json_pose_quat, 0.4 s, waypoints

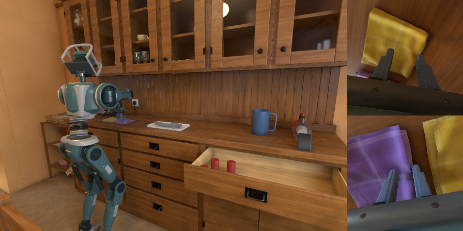R 478 142 212, 2 0 -100, 4 100 0, 26. L 507 294 278, 0 -1 -100, 99 16 0, 40. Base. Camera -830 -1259 599, 84 50 -20, 51 -86 -3
{"right": {"position": [0.478, 0.142, 0.212], "rotation": [0.012, 0.021, 1.000, -0.001], "gripper": 0.026}, "left": {"position": [0.507, 0.294, 0.278], "rotation": [0.002, 0.649, 0.761, -0.003], "gripper": 0.040}, "base": [0.000, 0.000, 0.000]}

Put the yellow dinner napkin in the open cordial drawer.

{"right": {"position": [0.479, 0.142, 0.210], "rotation": [-0.001, 0.022, 1.000, 0.000]}, "left": {"position": [0.491, 0.310, 0.278], "rotation": [0.003, 0.471, 0.882, -0.001]}}
